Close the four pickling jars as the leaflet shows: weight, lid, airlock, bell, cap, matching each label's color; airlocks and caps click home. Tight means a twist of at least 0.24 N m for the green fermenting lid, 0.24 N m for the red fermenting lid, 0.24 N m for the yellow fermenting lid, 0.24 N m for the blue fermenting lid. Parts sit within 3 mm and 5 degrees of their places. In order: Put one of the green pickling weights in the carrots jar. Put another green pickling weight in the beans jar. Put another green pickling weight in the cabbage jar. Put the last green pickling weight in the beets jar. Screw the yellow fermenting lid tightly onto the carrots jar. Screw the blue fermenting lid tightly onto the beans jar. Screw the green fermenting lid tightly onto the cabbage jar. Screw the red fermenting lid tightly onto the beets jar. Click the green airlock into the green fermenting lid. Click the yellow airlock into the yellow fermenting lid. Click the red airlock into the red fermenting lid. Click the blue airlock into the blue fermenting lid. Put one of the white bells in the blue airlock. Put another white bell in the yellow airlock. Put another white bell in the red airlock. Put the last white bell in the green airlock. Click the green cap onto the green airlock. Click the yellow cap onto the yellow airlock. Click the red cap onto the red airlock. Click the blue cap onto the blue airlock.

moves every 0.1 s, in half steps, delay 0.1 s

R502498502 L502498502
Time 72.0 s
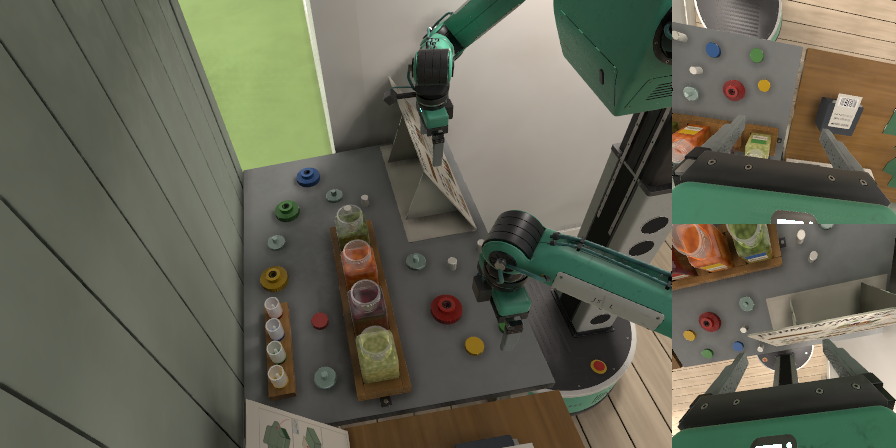C548 R532692474500600500488500599110e550674558 L546696361500600500511500401110e626642313

hold
R500498498
R498496489498498498500e487492492
R497494481498494498500e478486486
R495490473499492496500e471482479
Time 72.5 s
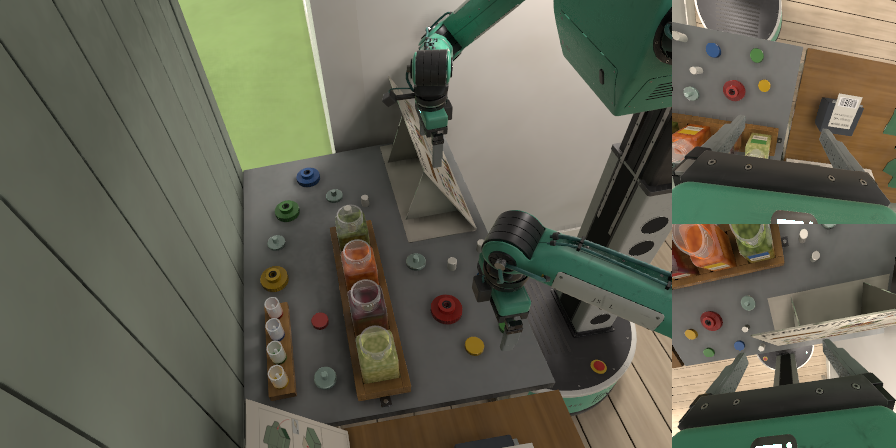C548 R531691471501600499486501599110e547672556 L546696361500600500511500401110e626642313

R494488466499492494500e464476473
R491484460499492494500e459468469
R489482456499490494500e454462464
R488478451499490492500e448454459
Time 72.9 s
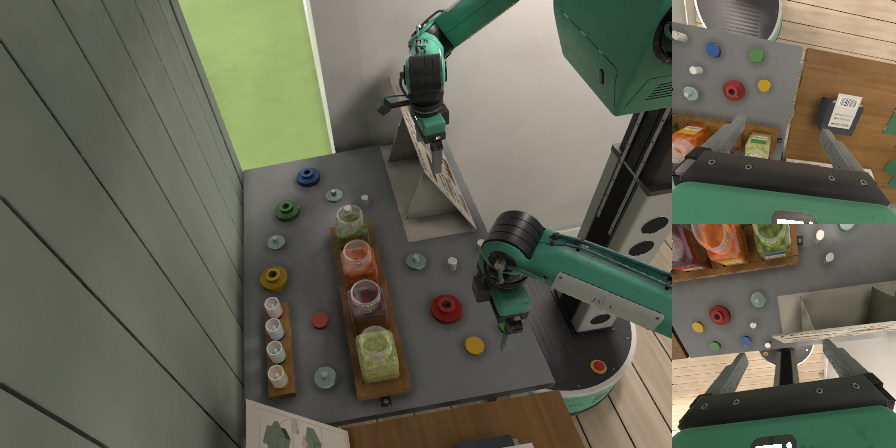C548 R529688462506600499479502598110e539666549 L546696361500600500511500401110e626642313

R489474447501490492500e445446454
R487470445501490492500e444438450
R485466445502492490500e446430448
R485462445504492490500e446420446
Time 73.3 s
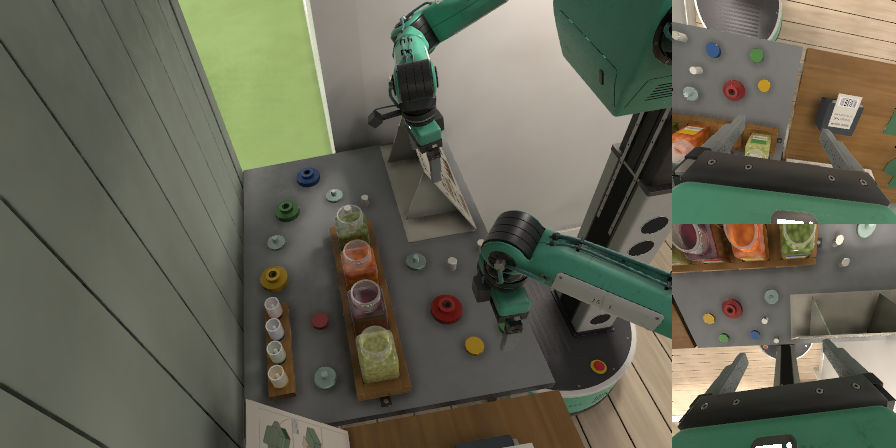C548 R525682450513599502472502596110e527653539 L546696361500600500511500401110e626642313

R483456446505494493500e449410442
R481454448507496495500e455404442
R479450448507500495500e462396441
R476446449507502497500e468390440
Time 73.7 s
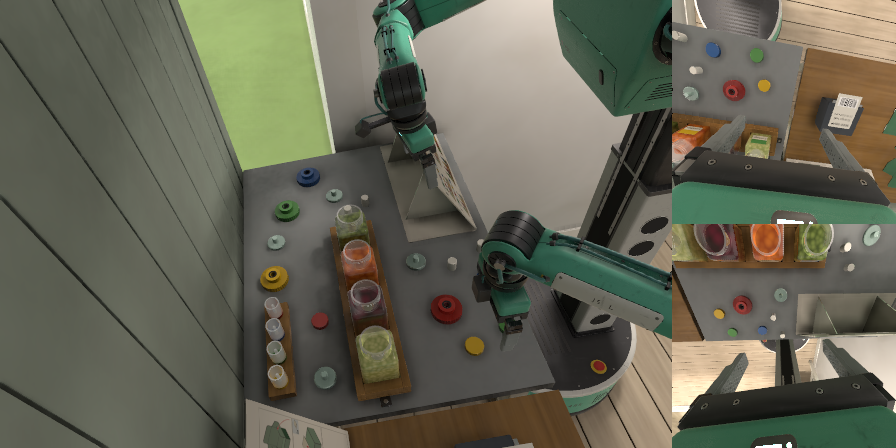C548 R521673438518598508469498595110e517631526 L546696361500600500511500401110e626642313

R474440451506504499500e476386439
R472436452506508499500e486388439
R471432456506512501500e496390442
R469430458503514505500e503386446 Le498502502
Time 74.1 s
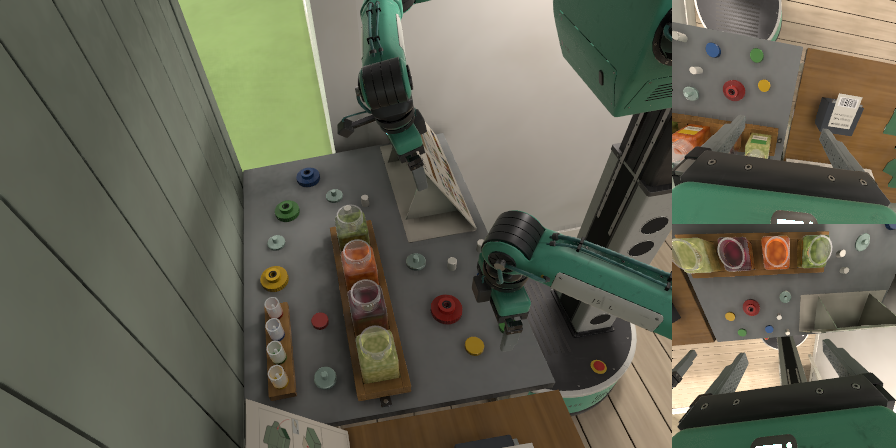C548 R515660426519597513475492596110e513607513 L546696361500600500511500401110e626642313

R467428458501514506500e512390445
R466424460501516508500e519398447
R468422462498518510500e525402450
R468420464496516511500e530408456
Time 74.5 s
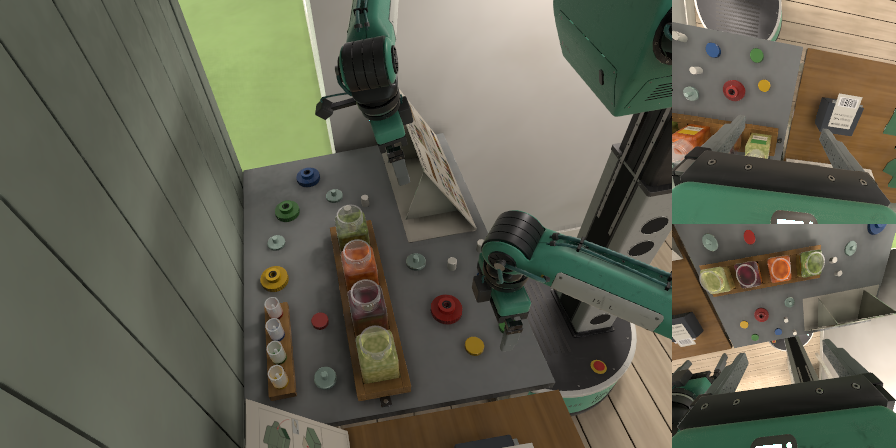C548 R507644417516598512487490599110e517583502 L546696361500600500511500401110e626642313

R469420466494516511500e533416459
R473424469494516511500e537426464
R476426472494514513500e537436464
R480430474492512511500e534446467
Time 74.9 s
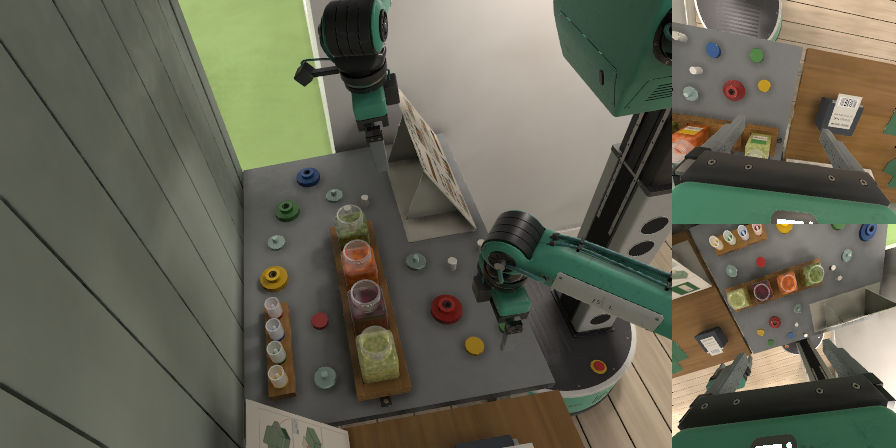C548 R500627409508599507500494600110e525565495 L546696361500600500511500401110e626643313

R484438477492512511500e531456473
R487446482494510509500e527466474
R490456486495506507500e522476479
R495468491495504507500e515484486
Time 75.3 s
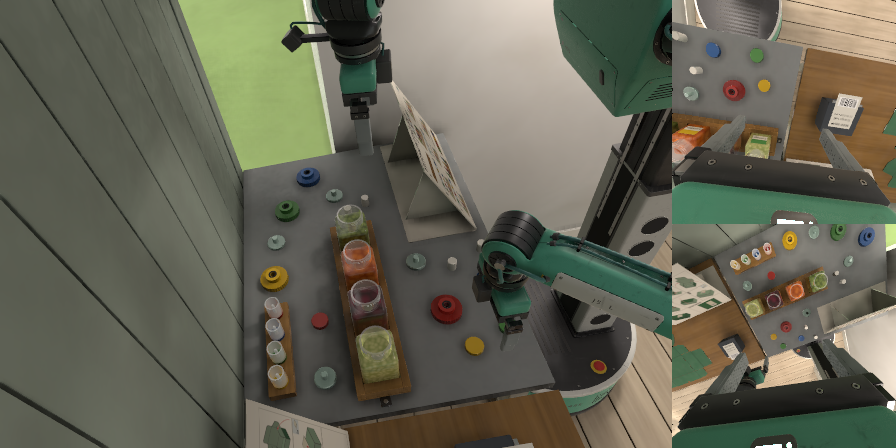C548 R497616404502600501507498600110e531556491 L546696361500600500511500401110e626642313

R499478496e510492488
hold
hold
hold
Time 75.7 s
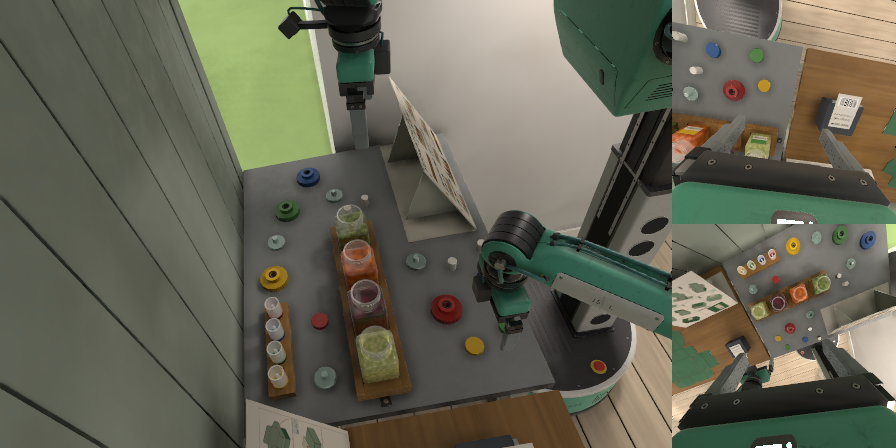C548 R496613403500600500508500600110e532555490 L546696361500600500511500401110e626642313

hold
hold
R505496507
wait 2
R503498505
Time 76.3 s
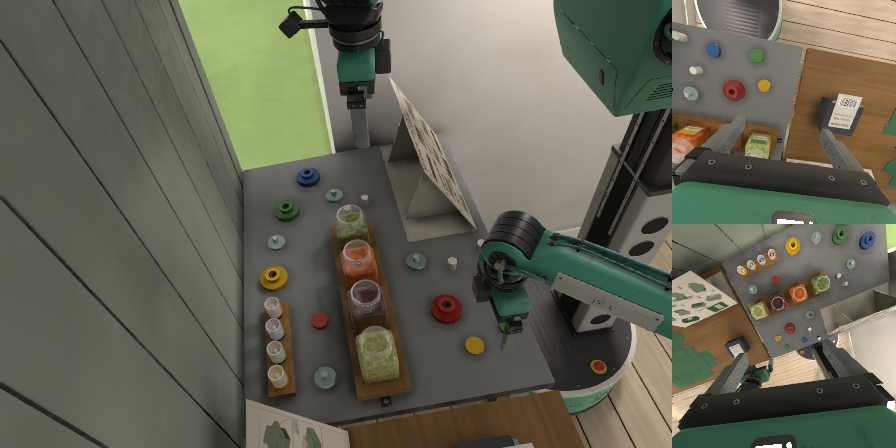C548 R497613403500600500508500600110e532554491 L546696361500600500511500401110e626642313

hold
hold
B504500496
B512499486
B522499474
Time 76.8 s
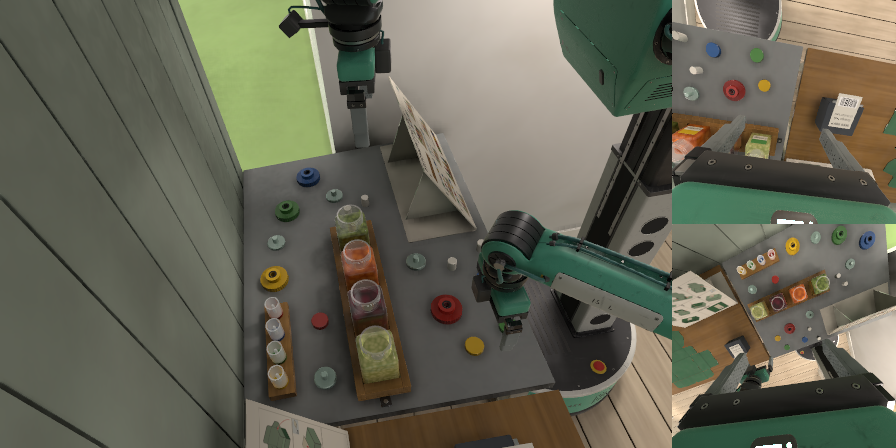C548 R496613405500600500509500600110e530554492 L544696362500600501510501401110e620642313

L493500505 B531498463
B540497454
B547496446
B550496442
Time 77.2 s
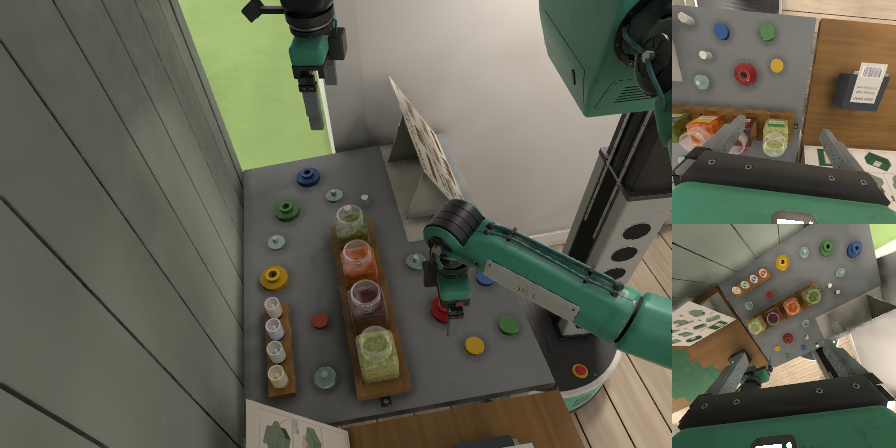C548 R473613422500600500521500598110e517555506 L516696373500600501498501400110e582643317

B551496440
B550496441
B547496445
B541496451
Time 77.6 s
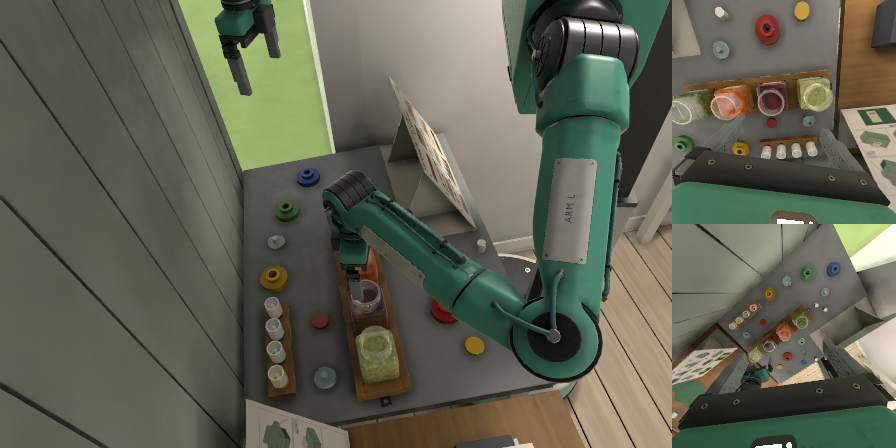C548 R445613452500600500538500592110e504554527 L479696397501600500480500402110e535642328

B534497460
B525499471
B514500483
hold
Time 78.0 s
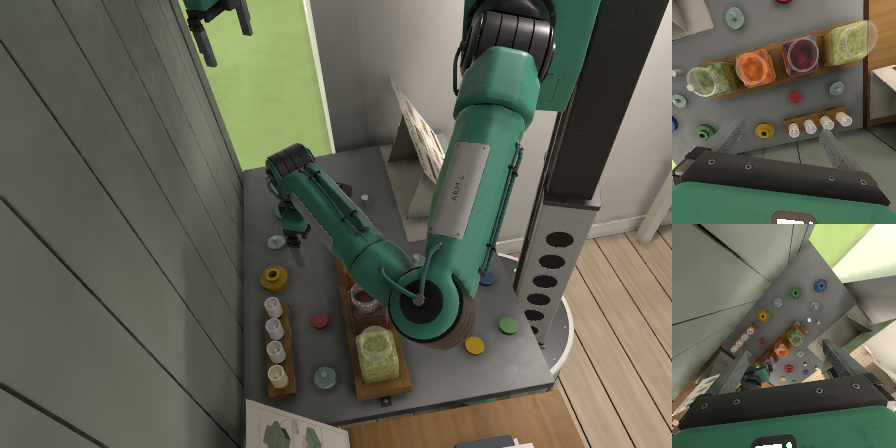C548 R431613474501600500548500588110e499554538 L458696414501600500470500405110e512642337

hold
hold
hold
hold
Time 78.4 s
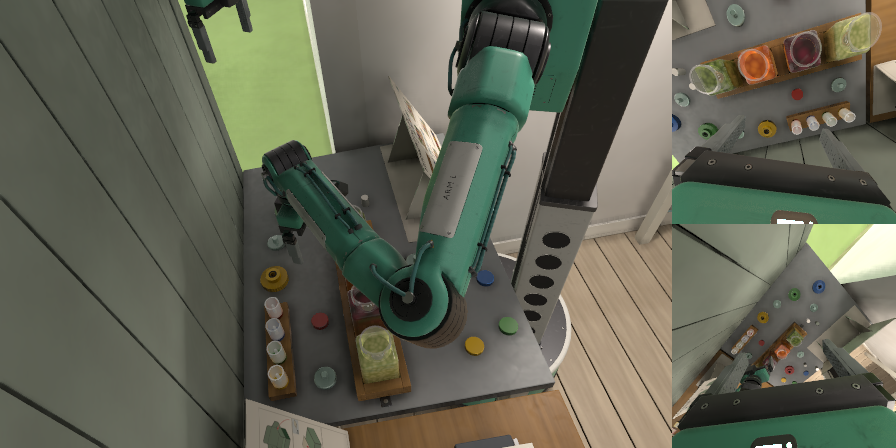C548 R432613472500600500548500588110e499554538 L459696414500600501469501405110e511642338

hold
hold
hold
R508496500 L522506507501500502460
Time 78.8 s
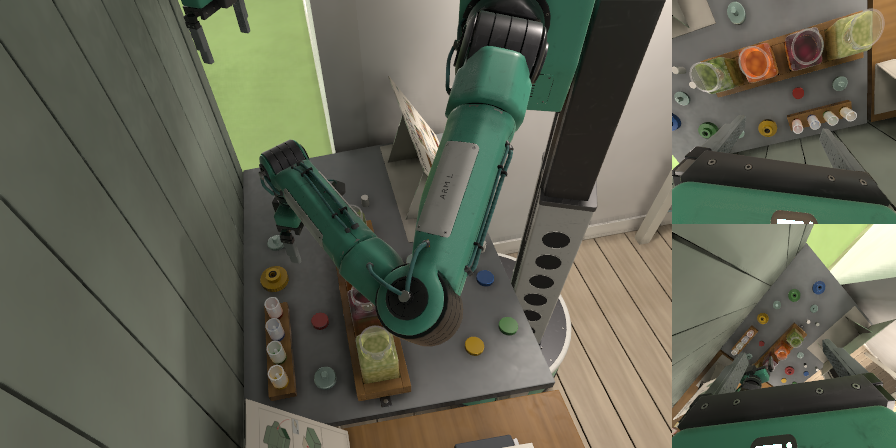C548 R431613474501600500548500587110e499554538 L458696415501600500469500405110e511642338

L538520517499498502460
L554532525498498501460
L568542532500498500460
L580548537500498500466
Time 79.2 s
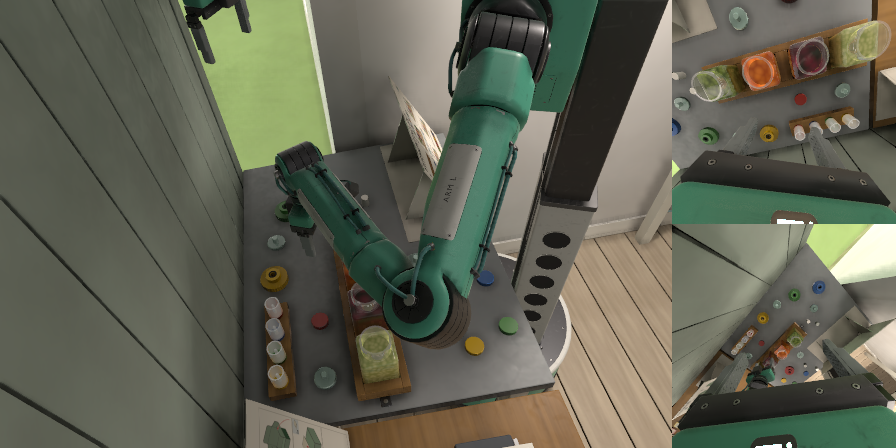C548 R431613473500600500548500587110e499554538 L467701418500600500470500404058e515646338

L588552537500496500500
L592554538
L592554538500498500500
L591554539500496500500
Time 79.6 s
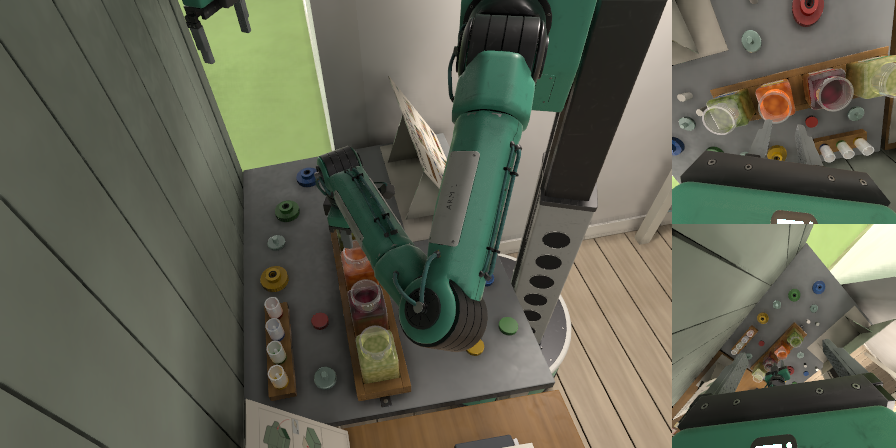C548 R431613473500600500548500587110e499554538 L486713426500600500473500404034e522655341

L589556541
L589558539500498500500
L586562538500498500500
L583568534500496500500
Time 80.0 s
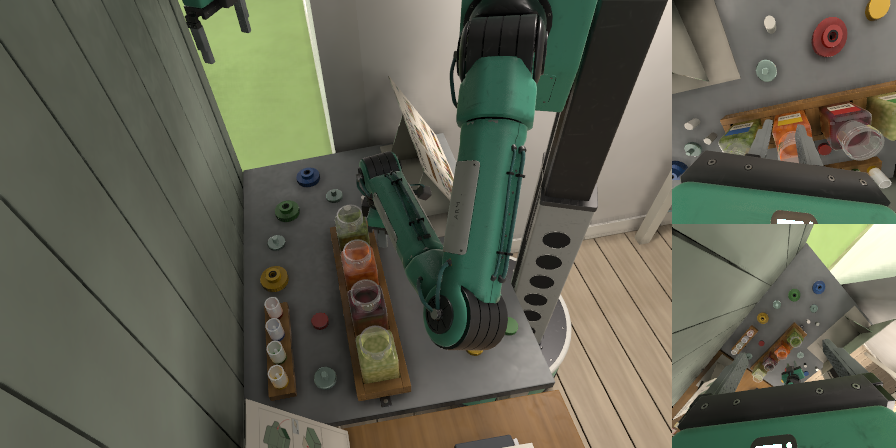C548 R431613473500600500548500587110e499554538 L505726435500600500475500403034e532666346

L576570532
L558568524500498500500
L537564515500498500500
L518548508
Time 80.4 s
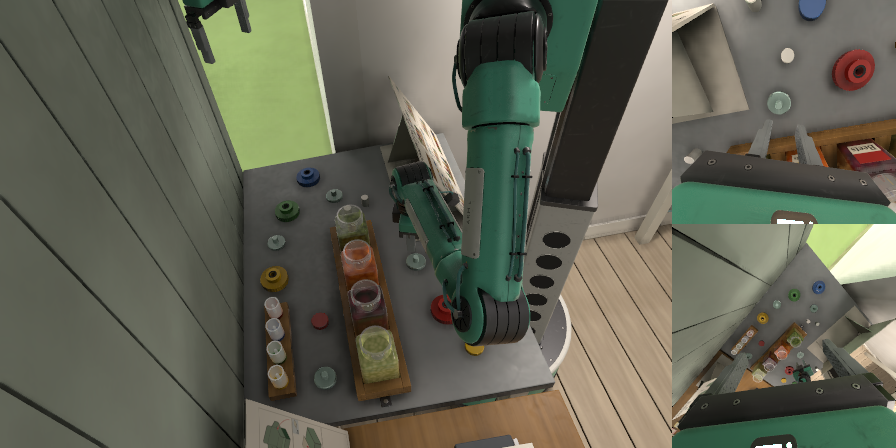C548 R431613473500600500548500587110e499555538 L519741441500600500477500403034e542674352

L507532502
L502516499
hold
hold
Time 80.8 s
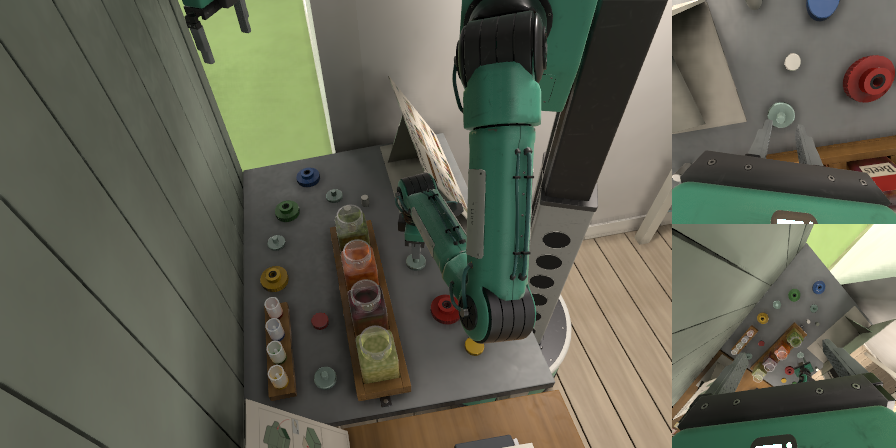C548 R431613473500600500548500587110e499555538 L520748441500600500477500403034e543675353

hold
hold
L502498501
L503496503
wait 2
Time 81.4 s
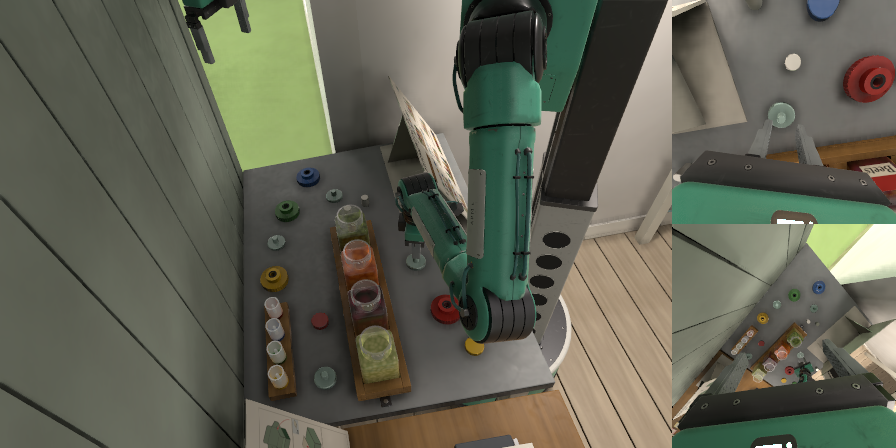C548 R431613473500600500548500587110e499555538 L520747441500600500477500403034e543675353

hold
L501516504
L498534507
L498542507
L500540506
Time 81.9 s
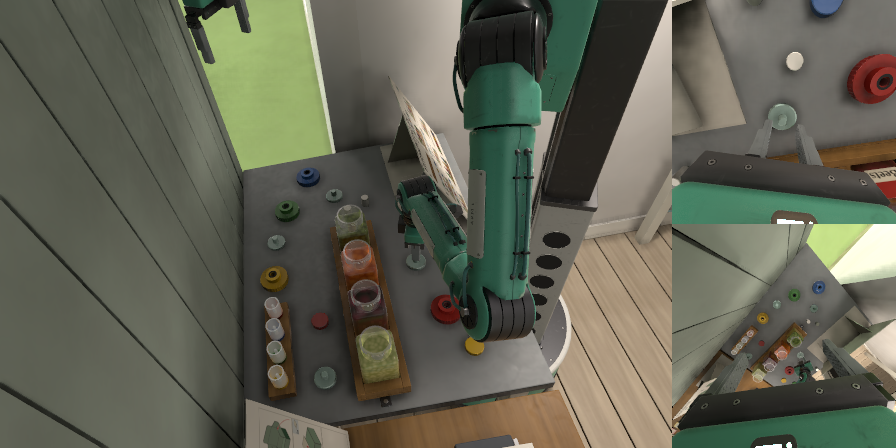C548 R431613473500600500548500587110e499555538 L520752442500600500477500403034e543677355

L501532502
L502520501
L502508501
hold
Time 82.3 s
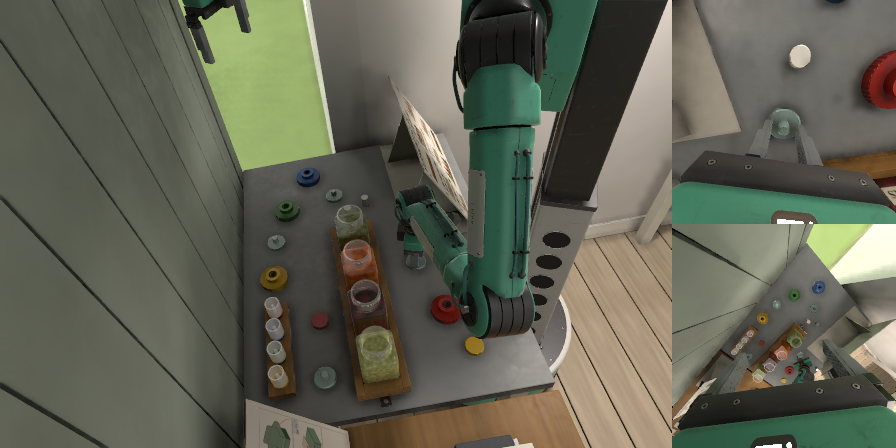C548 R431613473500600500548500587110e499555538 L519759442500600500477500403034e544678356

hold
L500498500500498500474
hold
L502500501
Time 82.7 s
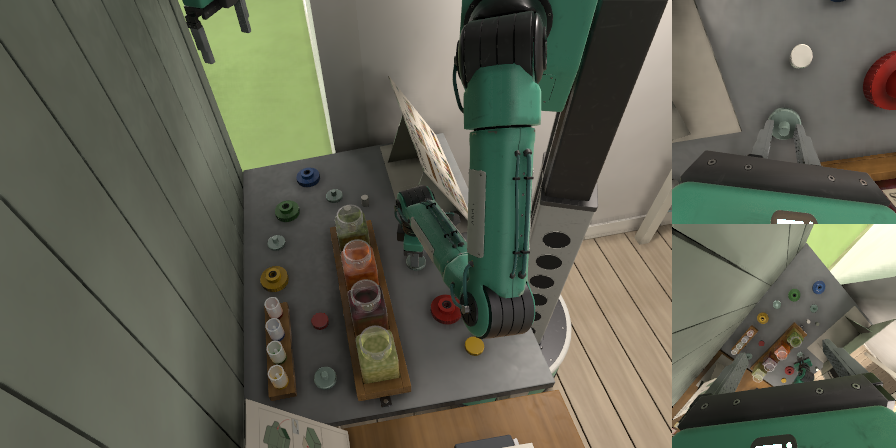C548 R431613473500600500548500587110e499555538 L519759442500600500478500402020e544678356

hold
L504488501500502500500
L502468501500506500500
L501444502500518500500e471484485
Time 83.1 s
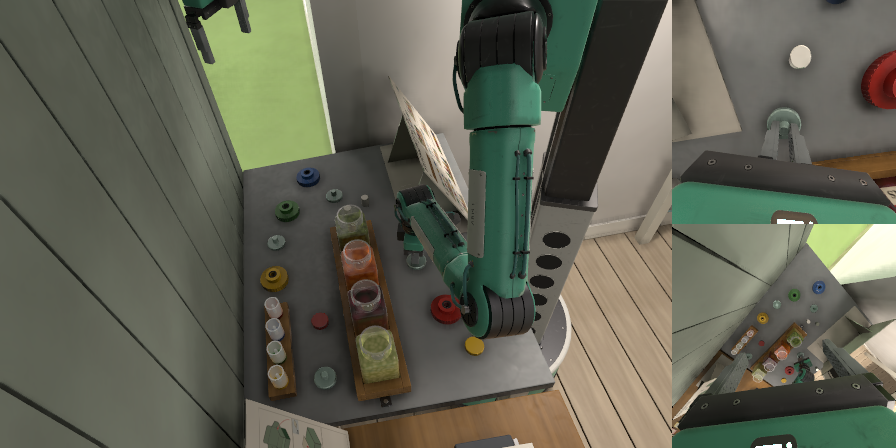C548 R431613473500600500548500587110e499555538 L519757442500600500477500403015e544678356

L496422501498536501500
L487406497498550501500
L477398491500558500500
L465396486499562498500
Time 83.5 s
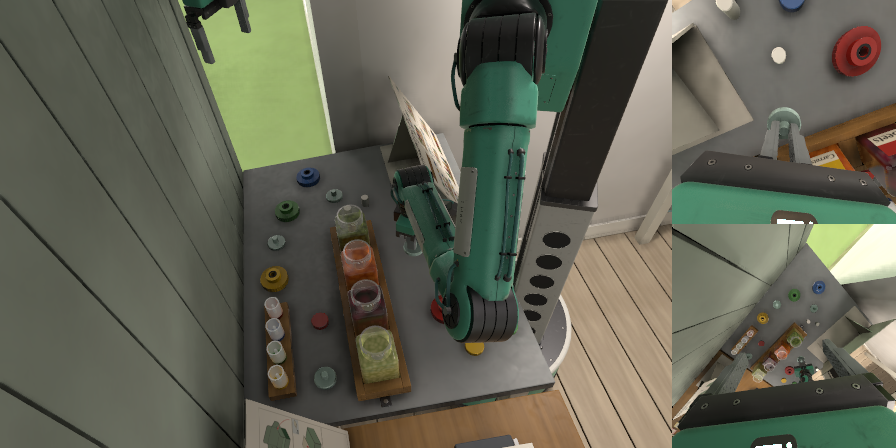C548 R431613473500600500548500587110e499555538 L516737441499600500445500417015e532670350

L450402482499564498500
L434414478500564500500
L423424473500562500500
L415434468498562501500
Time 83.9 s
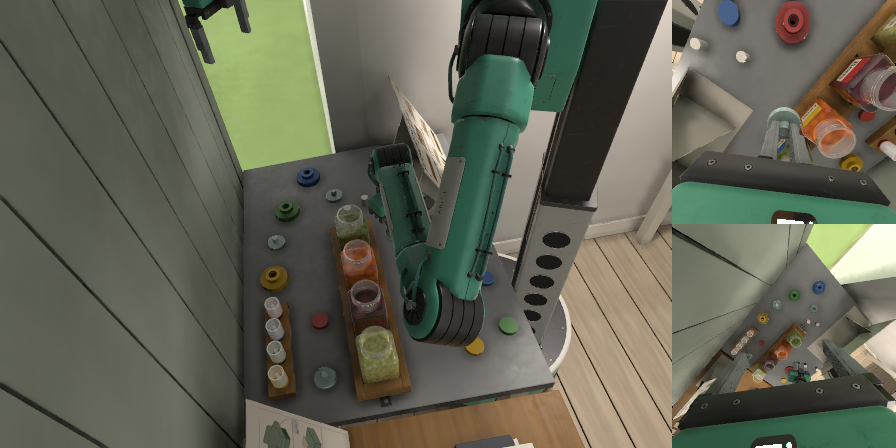C548 R431613473500600500548500587110e499555538 L502718436500600500412500452015e516657344

L409442468498562501500
L418468472500558500500
L439504479500548500500
L464528487500536500500
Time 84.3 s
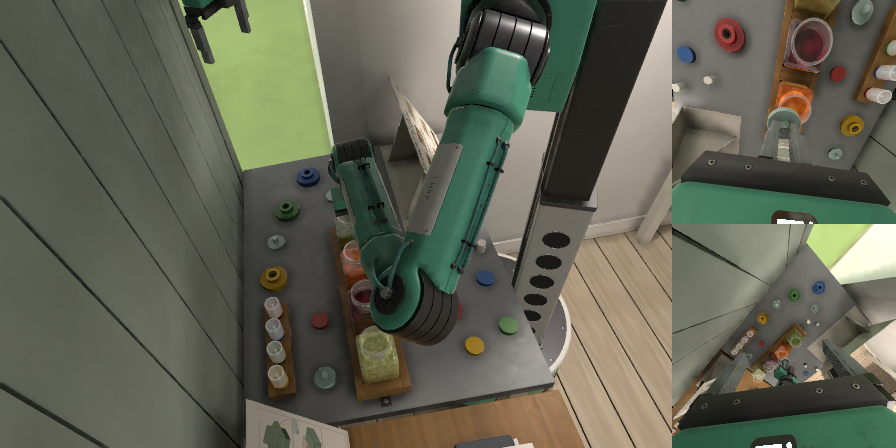C548 R431613473500600500548500587110e499554538 L485712430500600500400500493015e508645341

L488532493500522500500
L500522500501512502500
hold
hold
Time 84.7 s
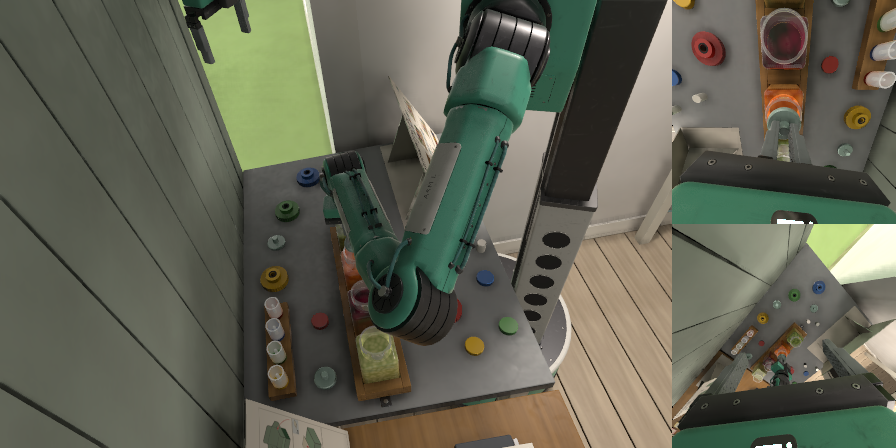C548 R431613473500600500548500587110e499554538 L483717429500600500400500505015e508646341

hold
hold
L504510499
L504524499
L504536501
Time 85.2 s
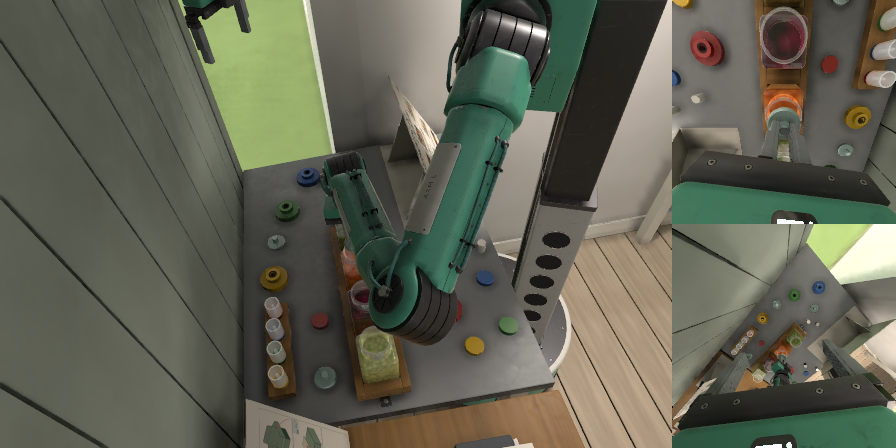C548 R431613473500600500548500587110e499554538 L483719429500600500400500505015e509646341

L502544501
L502542501
L502536501
L502526499
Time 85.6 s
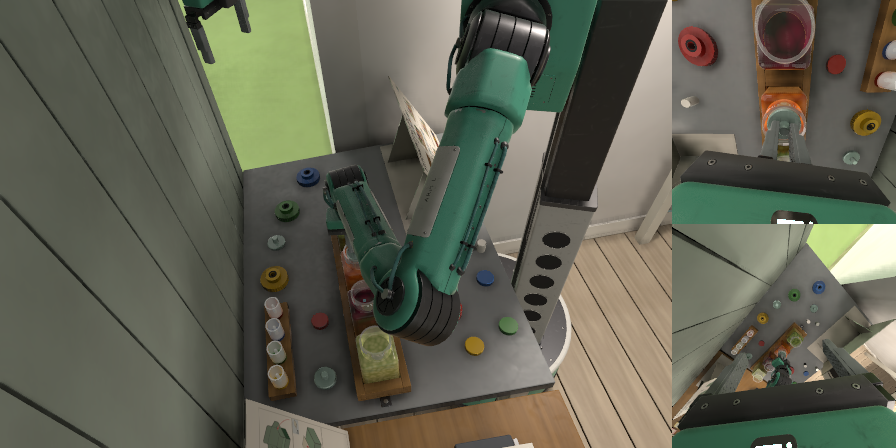C548 R431613473500600500548500587110e499554538 L483728429500600500400500505015e510650343

L502514501
L502506501
hold
hold
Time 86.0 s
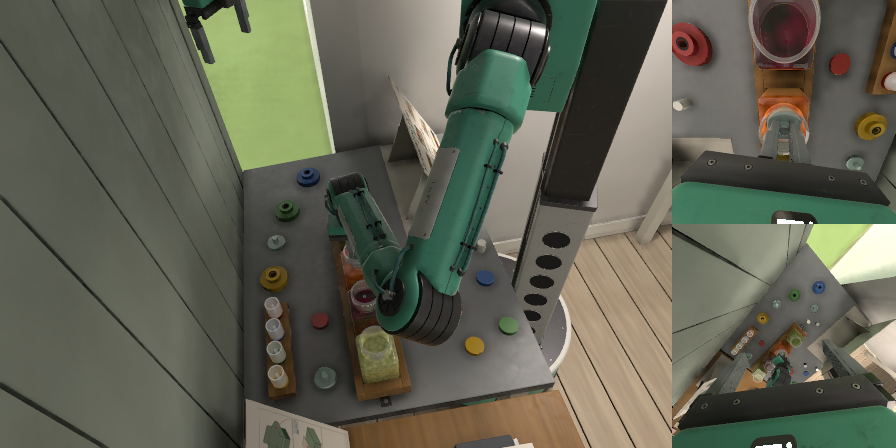C548 R431613473500600500548500587110e499554538 L483731429500600500400500505015e511651343

hold
L502498501
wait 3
L502498501500500500510
L502498501500500500508
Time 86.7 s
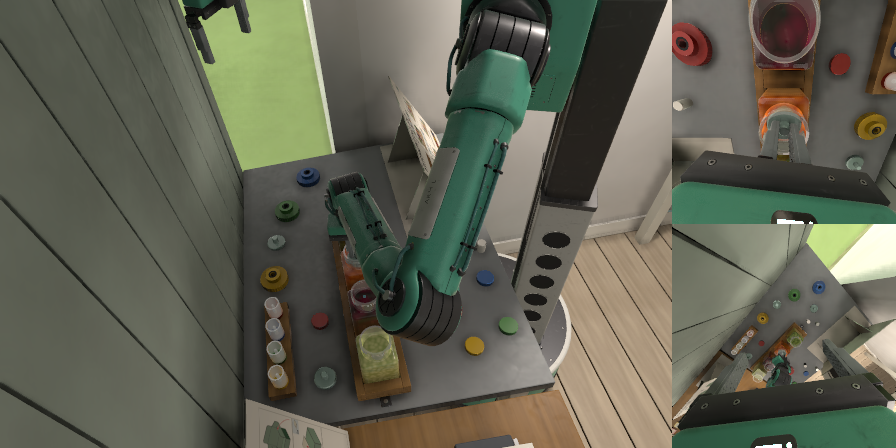C548 R431613473500600500548500587110e499554538 L483731429500600500400500505024e511651343

hold
hold
L502490501
L502470501
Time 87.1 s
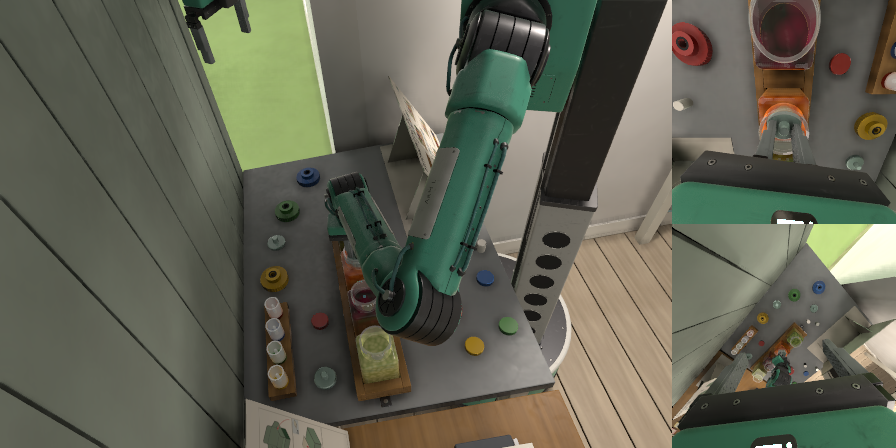C548 R431613473500600500548500587110e499554538 L483730429500600500400500505023e510651343

L500456515
L493452543
L487460576
L480474600
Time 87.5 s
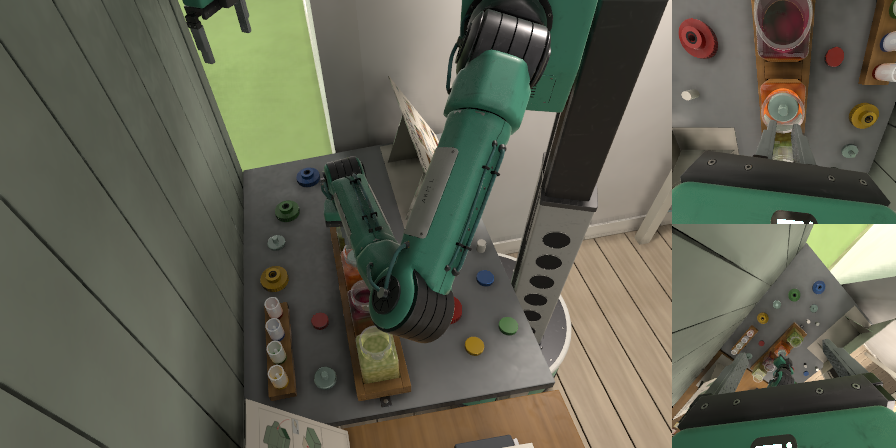C548 R431613473500600500548500587110e499554538 L481721437500600500400500505023e506655348

L476486616
L475492620
L475496618
L475498618
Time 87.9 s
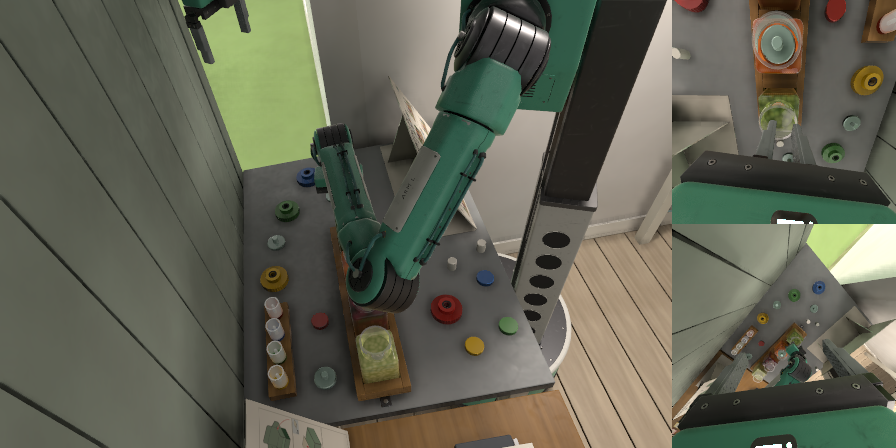C548 R431613474500600500548500587110e499554538 L475720463500600500400500505023e496670372

L477500618
L477506618
L476516616
L475530612
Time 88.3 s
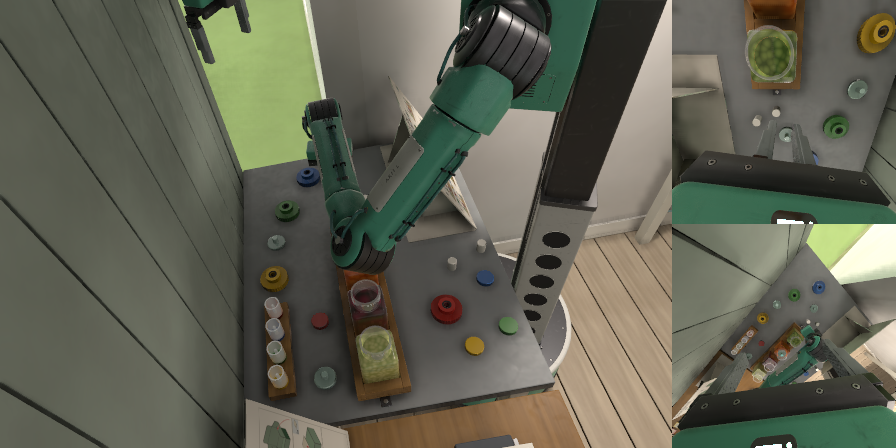C548 R431613473500600500548500587110e499554538 L469722488500600500400500505023e488677398

L480546604
L482566589
L486580568
L492582539
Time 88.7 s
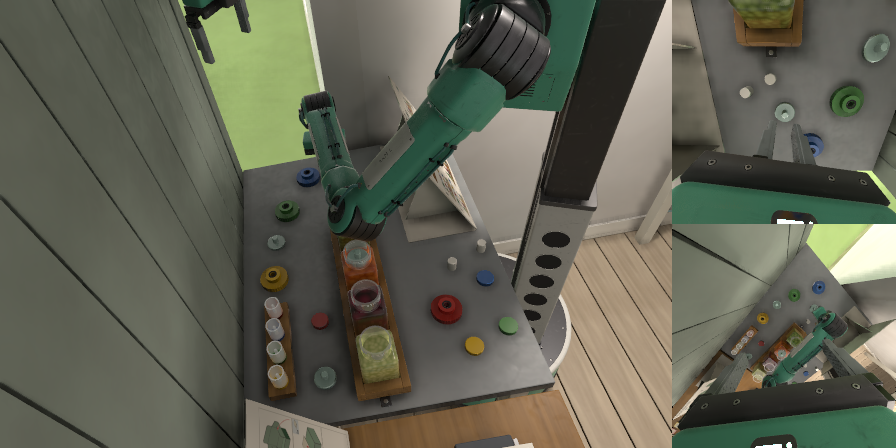C548 R431613474500600500548500587110e499554538 L465735508500600499400500505023e488680418

L498572517
L501554504
L502532499
L501514498
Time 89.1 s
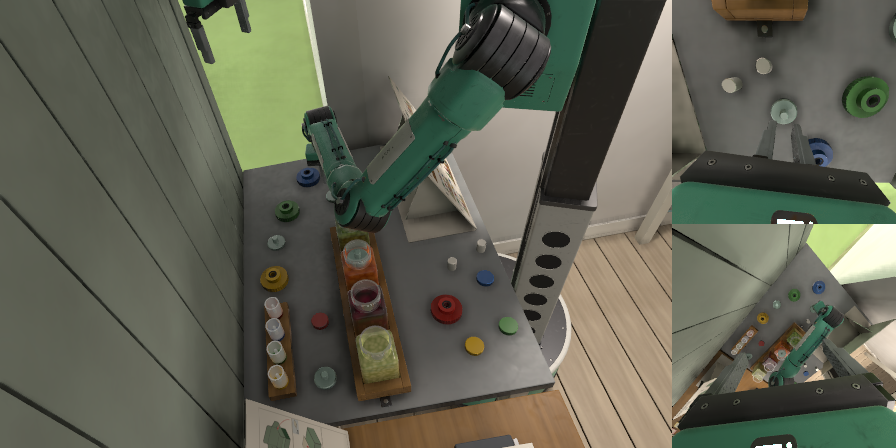C548 R431613473500600500548500587110e499554538 L464747510500600500400500505023e491682422

hold
hold
hold
L502514499500500500511
L504532499
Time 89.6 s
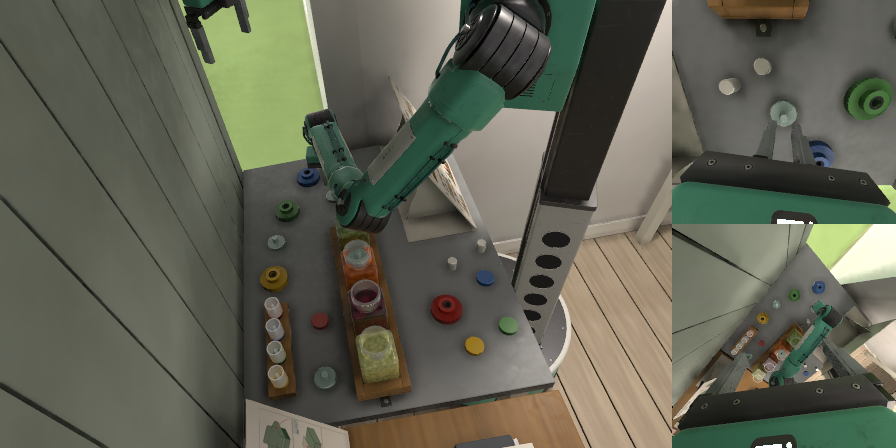C548 R431613473500600500548500587110e499554538 L464748510500600500400500505025e491682422

L504540499
L502538499
L502530501
L504518501
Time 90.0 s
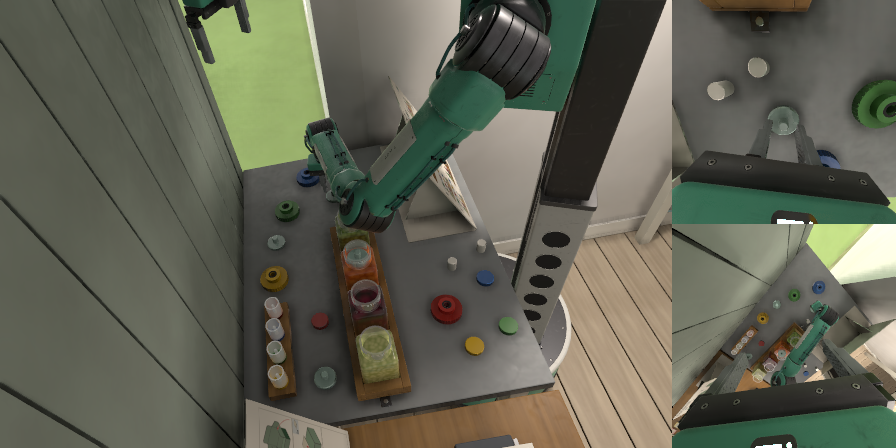C548 R431613473500600500548500587110e499554538 L464756510500600500400500505034e493683423

L504508501
hold
hold
hold
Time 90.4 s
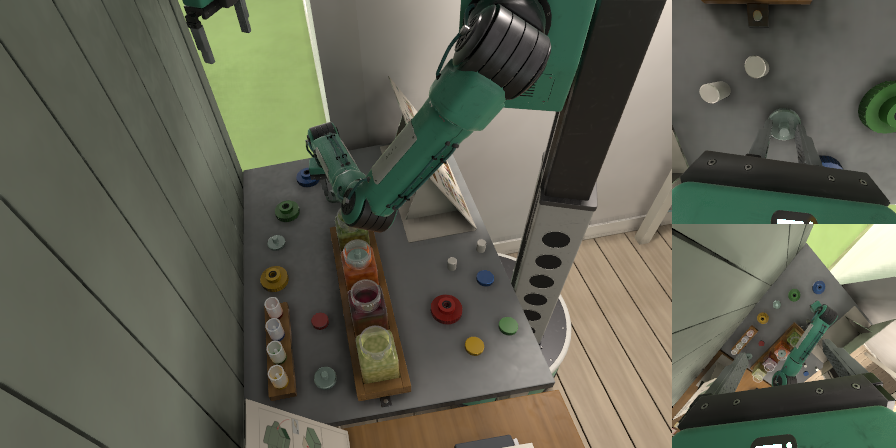C548 R431613473500600500548500587110e499554538 L464759510500600500400500505034e494684424

L502498499498500501474
hold
L502498501500500500500
hold
L502486501
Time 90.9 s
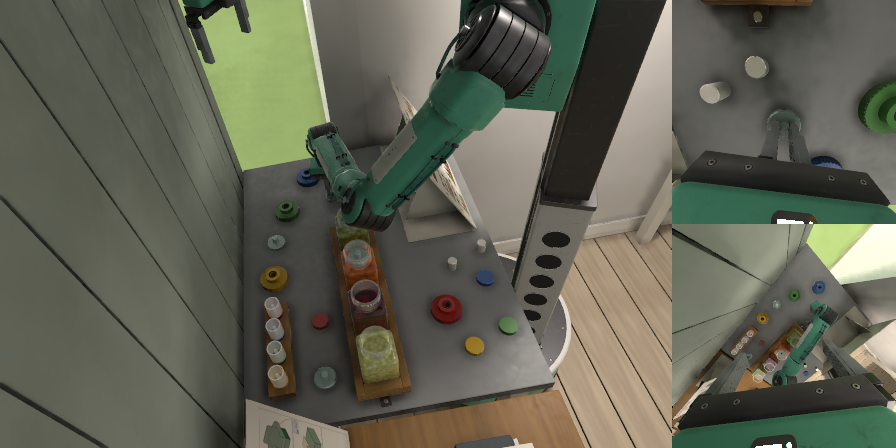C548 R431613473500600500548500587110e499554538 L464759510500600500400500505015e494684424

L502464499
L501438498
L506416490
L510404475
